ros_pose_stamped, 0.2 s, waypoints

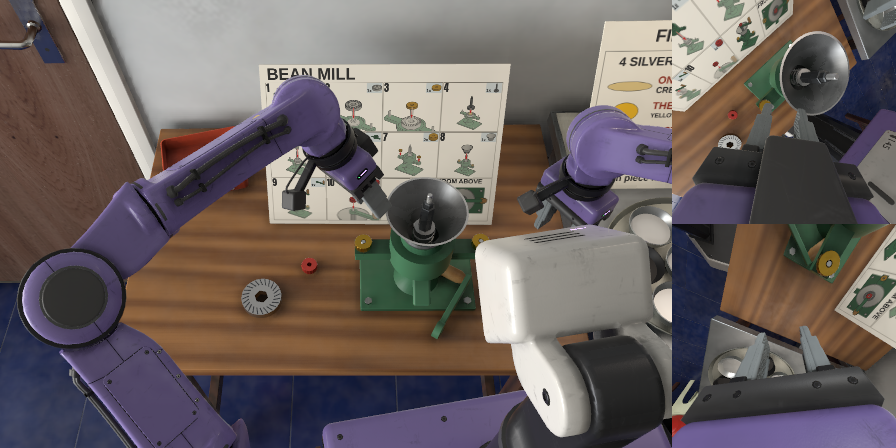R 400 -230 181, 0 0 -100, 90 44 0, 44. L 465 48 245, -7 -40 -92, -85 -46 26, 34. Base. Camera -34 160 979, 54 -6 -84, -16 -99 -3
right_pose: {position: {x: 0.4003, y: -0.2299, z: 0.1812}, orientation: {x: -0.527, y: -0.850, z: 0.000, w: 0.002}}
right_gripper: {position: 0.0440}
left_pose: {position: {x: 0.4649, y: 0.0477, z: 0.2455}, orientation: {x: 0.851, y: -0.484, z: 0.071, w: 0.193}}
left_gripper: {position: 0.0339}
base: {forward: 0.0000, left: 0.0000, turn_left: 0.000}

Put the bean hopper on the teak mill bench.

right_pose: {position: {x: 0.4004, y: -0.2299, z: 0.1813}, orientation: {x: -0.527, y: -0.850, z: 0.000, w: 0.002}}
left_pose: {position: {x: 0.4630, y: 0.0413, z: 0.2454}, orientation: {x: 0.945, y: -0.226, z: 0.017, w: 0.235}}
base: {forward: -0.0001, left: 0.0000, turn_left: 0.000}
